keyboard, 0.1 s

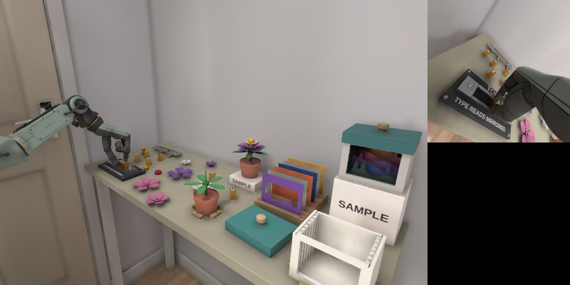R -380 372 954, 14 98 -14, 73 -1 69, 6, tips 19 38 149, 22 73 151, 8 54 75, -13 52 67. Base. Camera 419, 0 30 95, 100 1 0

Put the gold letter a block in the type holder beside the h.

> r7 z2 thumb 0 -1 0 index 0 2 0
